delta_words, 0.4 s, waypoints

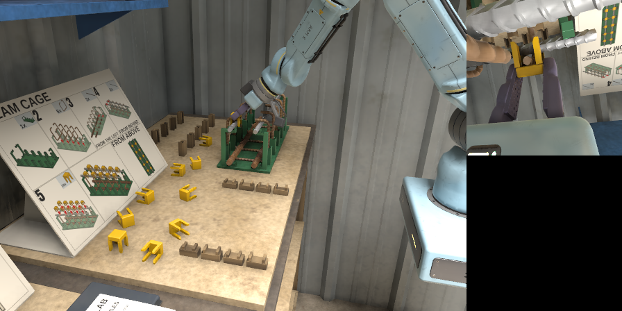R 9 308 1008, -69 70 17, -26 -2 -97, 25. Base. Camera 468, 0 39 92, 100 0 0

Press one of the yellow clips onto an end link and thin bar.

R left 1 near 8 tipaway 2 tipright 1 close 24 B500500500
